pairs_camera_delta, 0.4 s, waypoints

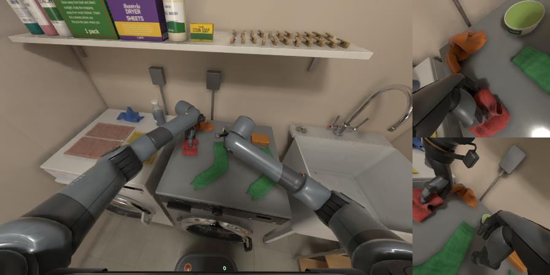R 109 27 699, -1 70 72, -2 -72 70, 37, tips 16 20 123, 26 74 125, 6 74 125, -15 74 121. L -85 36 784, -2 97 23, -2 22 -97, 19, tips 17 -31 123, 25 -67 124, 6 -67 124, -14 -63 121. Base. Head 0 46. Camera 1477, 0 -70 -72

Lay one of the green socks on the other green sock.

R: position x=+0 y=+0 z=+0 thumb thumb_x=+0 thumb_y=+0 thumb_z=+0 index index_x=+0 index_y=-1 index_z=+0 middle middle_x=+0 middle_y=-1 middle_z=+0 ring ring_x=+0 ring_y=+0 ring_z=+0 | L: position x=+1 y=-12 z=+7 rotation rx=+6.6 ry=+1.0 rz=+0.3 grip=+6 thumb thumb_x=+0 thumb_y=+6 thumb_z=+1 index index_x=+0 index_y=-3 index_z=+0 middle middle_x=+0 middle_y=-2 middle_z=+0 ring ring_x=-1 ring_y=-5 ring_z=+0 | base forward=+0 left=+0 turn_left=+0.0
